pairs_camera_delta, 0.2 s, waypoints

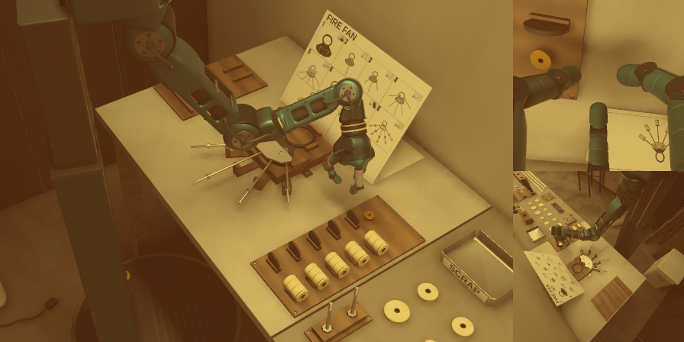R 232 25 1709, 1 68 73, -23 -71 66, 38, tips 0 -27 152, 24 14 152, -23 13 153. Base. Camera 1324, 1 -70 -71

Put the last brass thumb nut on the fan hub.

position x=+43 y=+31 z=-26 rotation rx=-1.6 ry=+4.5 rz=+6.0 grip=+1 thumb thumb_x=+0 thumb_y=+0 thumb_z=+0 index index_x=+0 index_y=+0 index_z=+0 middle middle_x=+0 middle_y=+0 middle_z=+0 | base forward=+0 left=+0 turn_left=+0.0
